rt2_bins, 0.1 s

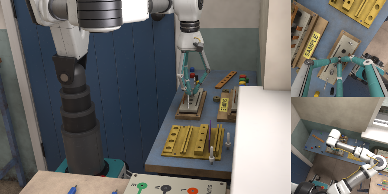R 493 -135 65, 0 -1 -100, -100 1 0, 8, tips 0 -10 200, 10 5 200, -9 5 201. Base. Camera 668 -1287 569, -25 88 -41, 97 25 -7

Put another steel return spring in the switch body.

0 128 128 128 128 128 128 255 128 128 128 128 128 128 128 128 128 128 128 128
